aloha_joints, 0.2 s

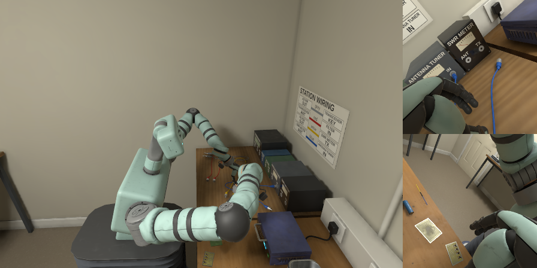R joints 128 56 -93 107 -96 138 5, 422 -157 169, 6 -16 -98, -94 -34 0, 81, tips 13 -10 103, 18 89 104, 3 90 105. L joints 131 88 -120 133 -139 52 -105, 515 208 81, 0 -17 -99, -100 6 -1, 28, tips 12 -19 105, 20 -59 106, 5 -60 106. Torso joints 103. Base. Camera 321 -756 822, 0 91 -42, 100 -2 -4
[2.285, 1.538, -2.092, 2.328, -2.419, 0.904, -1.827, 0.35, 0.012, -0.019, 0.105, 0.020, -0.059, 0.106, 0.005, -0.060, 0.106, 2.228, 0.985, -1.626, 1.861, -1.684, 2.413, 0.091, 1.00, 0.013, -0.010, 0.103, 0.018, 0.089, 0.104, 0.003, 0.090, 0.105, 0.103, 0.000, 0.000, 0.000]

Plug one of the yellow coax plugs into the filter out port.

[2.237, 1.592, -2.127, 2.334, -2.339, 0.704, -2.021, 0.34, 0.012, -0.019, 0.104, 0.021, -0.060, 0.105, 0.005, -0.060, 0.106, 2.229, 0.985, -1.627, 1.860, -1.685, 2.414, 0.090, 1.00, 0.013, -0.010, 0.103, 0.018, 0.089, 0.104, 0.003, 0.090, 0.105, 0.103, 0.000, 0.000, 0.000]
